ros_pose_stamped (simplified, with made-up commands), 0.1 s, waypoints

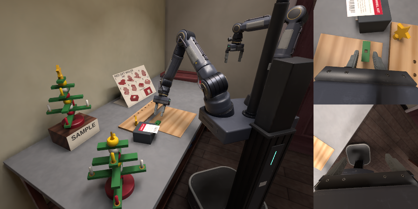R 408 -181 376, 0 0 -100, 0 -100 0, 110. L 293 442 82, -43 39 -81, 66 75 0, 39. Base. Camera -652 720 656, 86 -24 -45, -28 -96 -1
right_pose: {position: {x: 0.4076, y: -0.1808, z: 0.3761}, orientation: {x: 1.000, y: 0.000, z: -0.001, w: 0.000}}
right_gripper: {position: 0.1100}
left_pose: {position: {x: 0.2928, y: 0.4416, z: 0.0823}, orientation: {x: -0.339, y: -0.890, z: -0.108, w: 0.285}}
left_gripper: {position: 0.0395}
base: {forward: 0.0000, left: 0.0000, turn_left: 0.000}

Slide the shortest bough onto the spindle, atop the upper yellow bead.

right_pose: {position: {x: 0.4068, y: -0.1796, z: 0.3765}, orientation: {x: 1.000, y: 0.000, z: 0.000, w: 0.000}}
left_pose: {position: {x: 0.2929, y: 0.4414, z: 0.0748}, orientation: {x: -0.338, y: -0.891, z: -0.107, w: 0.283}}
base: {forward: 0.0001, left: -0.0002, turn_left: -0.001}
